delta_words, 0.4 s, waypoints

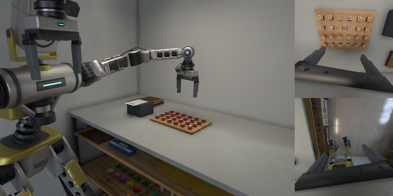R -215 60 490, 0 100 0, -45 0 -89, 110. L 208 240 1041, 0 100 0, -55 0 83, 110. Base. Camera 396, 0 25 97, 100 0 0

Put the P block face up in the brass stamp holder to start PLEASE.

R right 0 L right 8 near 14 ccw 15 close 53 B500500500
